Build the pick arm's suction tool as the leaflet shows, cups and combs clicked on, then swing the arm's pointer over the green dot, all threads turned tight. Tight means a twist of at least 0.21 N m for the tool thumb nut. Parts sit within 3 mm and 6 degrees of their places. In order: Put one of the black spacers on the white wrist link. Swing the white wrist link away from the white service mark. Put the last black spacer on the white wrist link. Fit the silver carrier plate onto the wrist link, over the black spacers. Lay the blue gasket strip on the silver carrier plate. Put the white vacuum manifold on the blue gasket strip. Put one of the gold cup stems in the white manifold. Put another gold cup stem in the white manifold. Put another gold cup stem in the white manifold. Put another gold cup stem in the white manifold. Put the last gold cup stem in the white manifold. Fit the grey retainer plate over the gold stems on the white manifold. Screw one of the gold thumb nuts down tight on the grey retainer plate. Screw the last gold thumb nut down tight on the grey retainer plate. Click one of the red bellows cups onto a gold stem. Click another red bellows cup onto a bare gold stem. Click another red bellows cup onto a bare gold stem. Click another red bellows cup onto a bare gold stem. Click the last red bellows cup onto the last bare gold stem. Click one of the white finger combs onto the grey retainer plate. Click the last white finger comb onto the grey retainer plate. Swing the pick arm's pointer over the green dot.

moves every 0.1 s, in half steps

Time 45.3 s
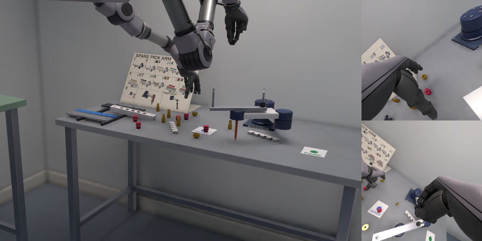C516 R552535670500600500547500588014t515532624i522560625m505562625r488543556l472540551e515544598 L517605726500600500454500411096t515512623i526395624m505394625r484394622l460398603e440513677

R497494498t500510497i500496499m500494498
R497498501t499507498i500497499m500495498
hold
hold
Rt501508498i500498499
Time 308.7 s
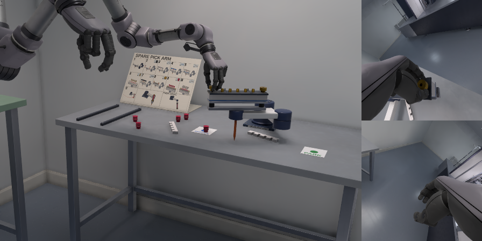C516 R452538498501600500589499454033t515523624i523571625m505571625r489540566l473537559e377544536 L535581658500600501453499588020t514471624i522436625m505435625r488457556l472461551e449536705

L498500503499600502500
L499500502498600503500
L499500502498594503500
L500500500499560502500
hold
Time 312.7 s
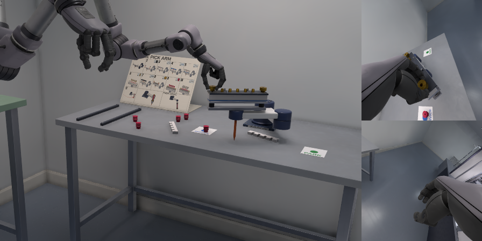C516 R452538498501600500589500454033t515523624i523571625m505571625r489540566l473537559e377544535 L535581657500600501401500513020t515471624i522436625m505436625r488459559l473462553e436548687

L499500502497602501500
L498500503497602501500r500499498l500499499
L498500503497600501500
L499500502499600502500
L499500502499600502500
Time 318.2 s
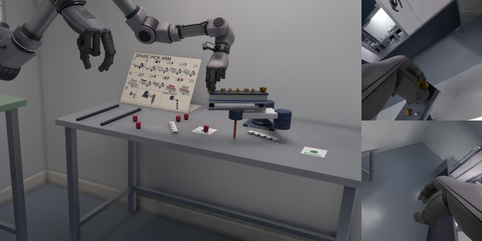C516 R452538498501600500589499454033t515523624i523571625m505571625r489540566l473537559e377545536 L535581658500600499533500594020t516471624i522436625m505435625r488457555l472460551e467531692

Lt500490497i500505498m500506497l500499499
L498500499502500501500t500492498i500504499m500505498
L500500500502502501500t500497500i500501500m500502500l500500501
Lt500499500i500499500m500500501l500501501
L500500500500492500500t501500500m500499500
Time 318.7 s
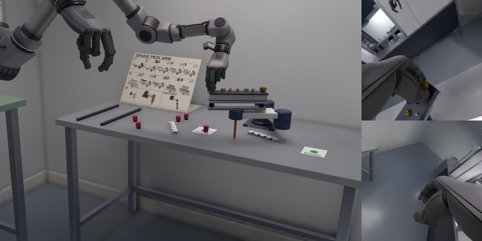C516 R452538498501600500589499454033t515523624i523571625m505571625r489540566l473537559e377544536 L535581658499600500534500594023t515473624i522435625m505435626r488457555l472460551e468530691

L498500499500478500500i500499500
L497502501500446500500t500500499i500499500m500499499
L500502500501418498500t500502499i500497500m500497499
L498500499500406500500t500502500m500497500
L499498497498402499500
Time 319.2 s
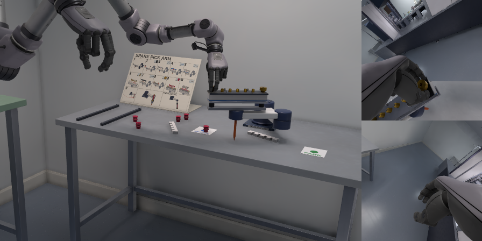C516 R451538498501600500589500454033t515523624i523571625m505571625r489540566l473537559e377544535 L535581658499600501479499598028t515475623i522432625m505431625r488457555l472460551e455534703

L501500498499400497500
L499500497499402497500i500499500m500499500r500502504l500501503
L500500496499400497500t500501500r500501505l500501504
L502500497501402498500i500499500r500500506l500501505
L504500498501402498500r500501506l500501505
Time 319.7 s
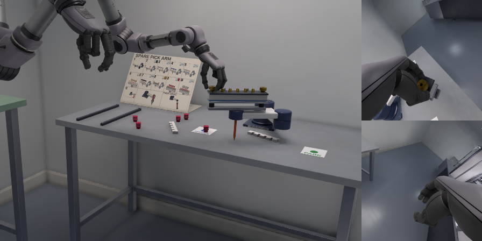C516 R452538498501600500589500454033t515523624i523571625m505571625r489540566l473537559e377544535 L535581657499600500409499542030t515476624i522431625m505430625r488458560l473461555e438544697

L503500499503402499500i500499501
L501500498503400499500r500501504
L503500499503400499500l500500501
L503500499503402499500
L503500499502400501500i500503500m500501501
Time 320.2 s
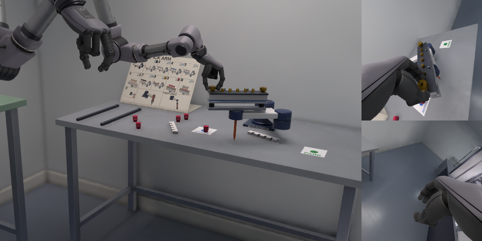C516 R451538498501600500589499454033t515523624i523571625m505571625r489540566l473537559e377545536 L535581657500600499408499460031t515476624i523430626m505430625r489459566l473462559e437549671

L503500499502402501500t500497501i499506500m500504501
L503498499504408500500i499506500m500505500
L500498500504436500500t500496500i500505499m500506499
L500498500502472501500t499495500i500501500
L499500502501496503500t500496499i500504499m500502499
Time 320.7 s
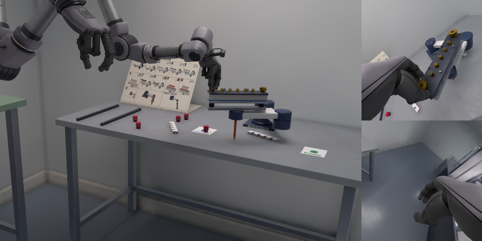C516 R452538498501600500589499454033t515523624i523571625m505571625r489540566l473537559e377545536 L536581657500600500459500409024t515474625i522435626m505435625r489459566l473462559e447545658

L500500500502512501500t501488497i499508498m500505498r500500498l500500498
L498500499500546500500t502480494i499512497m500509497r500500497
L498500499500582500500t502478493i499512496m500509496l500500497
L498500499500598500500i499513496m500510496r500500497
L498500499500600500500r500500497l500500498
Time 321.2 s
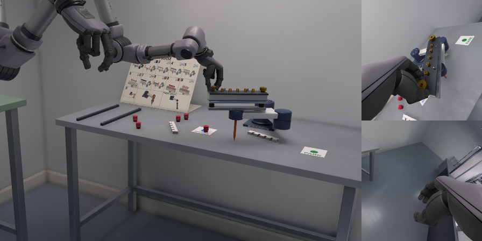C516 R452538498501600500589500454033t515523624i523571625m505571625r489540566l473537559e377544535 L536581657499600500420500440020t515472624i522436626m505436625r489459563l473462556e439549666

L497500501500602500500t502479493l500500498
L497500501498600499500r500500497l500500498
L497500501497602501500
L497500501497602501500i499513496r500499497l500499498
L497500501497600501500
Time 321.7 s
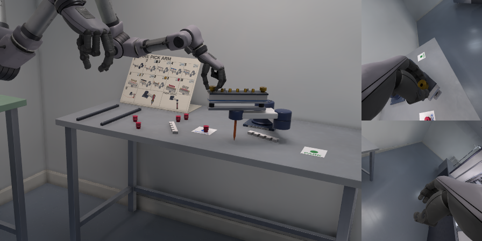C516 R452538498501600500589500454033t515523624i523571625m505571625r489540566l473537559e377544535 L535581657500600501405499531020t515472624i522436626m505436625r488459558l473462554e437546693

L496500502497602501500
L496500502499600502500r500499498l500499498
L498500503499602502500
L498500503497600501500
L498500503499600502500
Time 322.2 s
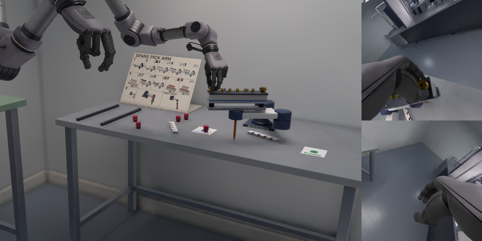C516 R452538498501600500589499454033t515523624i523571625m505571625r489540566l473537559e377544536 L535581658500600501462499592020t515471624i522436626m505436625r488458556l472460551e453535705

L501500503499600502500
L499500502499594502500
L500498500499560502500
L500498500501522503500
hold
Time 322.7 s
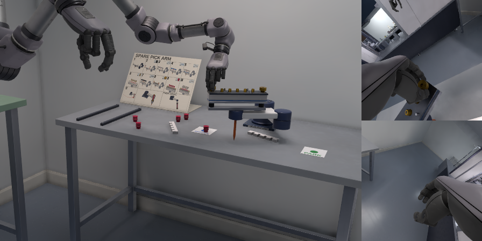C516 R452538498501600500589499454033t515523624i523571625m505571625r489540566l473537559e377545536 L535581658500600500534500594020t515472624i522436626m505436625r488458556l472460551e467531692

hold
Lt502484496i499510497m500506498
L500500500t501495499i500503499m500502499
L500500500500494500500t500501500i500499500m500499500
L500500500500478500500
L500500500500446500500i500499500m500499500
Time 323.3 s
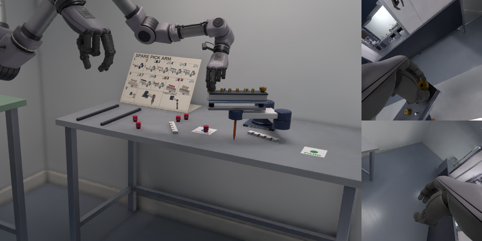C516 R452538498501600500589499454033t515523624i523571625m505571625r489540566l473537559e377544535 L535581658500600500527500596024t515474624i522435626m505435625r488458556l472460551e466531693

L498500499500418500500t500500499i500499500m500499500
L496502500500406500500t500502500i500497500m500497500
L498500499500402500500t500504500i501494500m500495500r500501503l500501502
L499500497499400497500t500503501i500496500m500495500r500502506l500501504
L499500497499400497500t500501500m500497500r500502508l501502505
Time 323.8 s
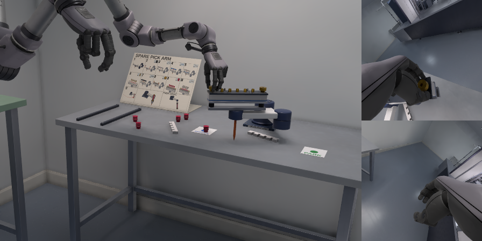C516 R452538498501600500589500454033t515523624i523571625m505571625r489540566l473537559e377544535 L535581658499600501453499589031t515476624i523430626m505431625r488458557l473461552e448537705

L499500497499400497500m500499500l500501505
L502500497501400498500m500501500r500500504l500501504
L501500498501402498500l500500503
L501500498501400498500
L503502499503402499500r500500501
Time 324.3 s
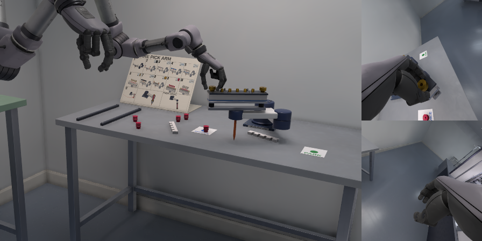C516 R452538498501600500589499454033t515523624i523571625m505571625r489540566l473537559e377544536 L535581658499600499401499515032t515476624i523429626m505429625r489460565l473463559e435548687

L503500499503402499500
L503500499503402499500
L502500501503402502500t500499500i500503499m500502500
L503500499503398502500t500496500i499507499m500505500
L503498499503408499500m500505500
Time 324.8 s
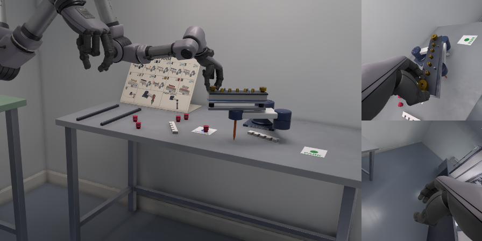C516 R452538498501600500589499454033t515523624i523571625m505571625r489540566l473537559e377545536 L535582658500600499435499424028t515475624i522432625m505432625r489460566l473462559e442548663

L500498500503436499500t500496500m500505500
L498500499502472501500t500496500i500499500m500504500
L497500501501496503500t501494498i500502499m500503498r500500499
L498500499502512501500t501487496i499507498m500506497r500500497l500500498
L500502500502546501500t501487496i499508498
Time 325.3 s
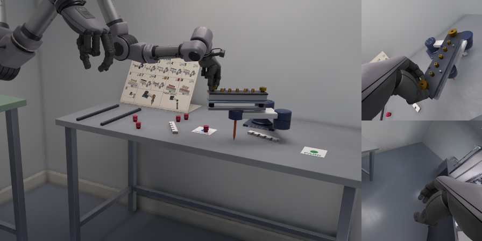C516 R452538498501600500589499454033t515523624i523571625m505571625r489540566l473537559e377544536 L535581658500600500458500409022t515472624i522434625m505435625r489460565l473462559e446546658

L498500499500582500500t501487497i499508498m500506498r500500497l500500497
L497500501500598500500r500500497
L497500501500600500500t501486496i499509498m500507498l500500498
L497500501498602499500t501483495i499510497m500508497r500500497l500500498
L497500501498602499500t501482494i499511497m500509496l500500498
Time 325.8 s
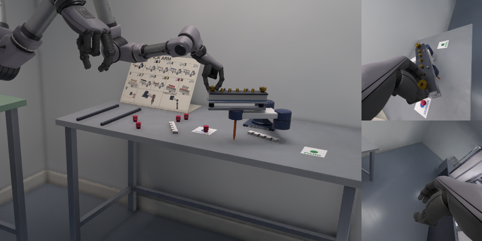C516 R452538498501600500589500454033t515523624i523571625m505571625r489540566l473537559e377544535 L535581658499600501406500466021t515471624i522435625m505435625r489460561l473462555e435549677

L497500501497600501500r500499497l500499498
L497500501497604501500l500499498
L497500501497602501500r500499498l500499498
L497500501499602502500
L496500502499602502500
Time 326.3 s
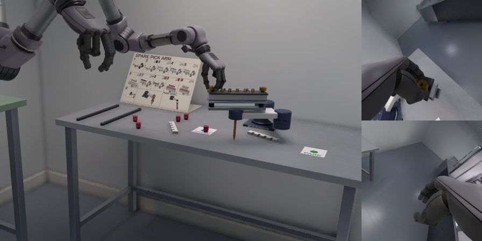C516 R452538498501600500589500454033t515523624i523571625m505571625r489540566l473537559e377544535 L535582658500600501424499565020t515471624i522435625m505435625r488458557l473461552e442541702

L496500502497600501500m500509497r500499499l500499499
L496500502497602501500
L499500502499600502500
L499500502499600502500
L499500502499594502500
